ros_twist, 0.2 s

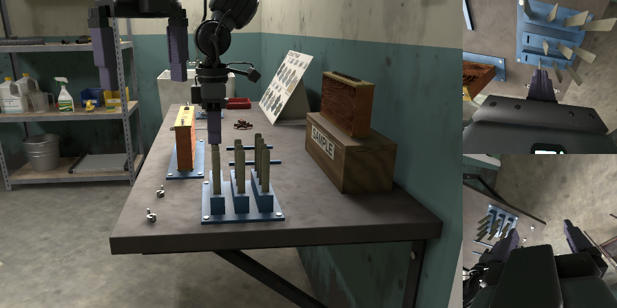R 463 1 315, 0 0 -100, 0 -100 0, 94. L 313 243 147, 0 0 -100, 77 -64 0, 2. Base. Camera 903 -254 374, -69 64 -33, 68 73 -2

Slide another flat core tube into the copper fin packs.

right_twist: {linear: {x: 0.000, y: 0.000, z: 0.000}, angular: {x: 0.00, y: 0.00, z: 0.00}}
right_gripper: {position: 0.094}
left_twist: {linear: {x: -0.002, y: -0.002, z: 0.116}, angular: {x: 0.00, y: 0.00, z: 0.00}}
left_gripper: {position: 0.004}
cmd_vel: {linear: {x: 0.000, y: 0.000}, angular: {z: 0.00}}
